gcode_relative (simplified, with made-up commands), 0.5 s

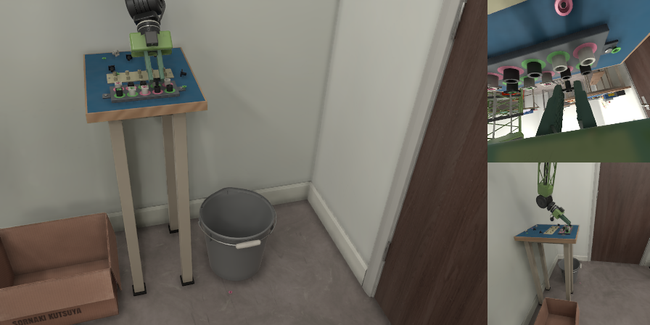R 864 -112 841, -53 -52 -67, 71 -71 0, 19. Camera -45 -848 1401, 73 37 -58, 47 -88 4

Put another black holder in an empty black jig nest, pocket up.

G91 G1 X0.0 Y0.2 Z-4.3 A0.0 B0.0 C0.0 S14.0
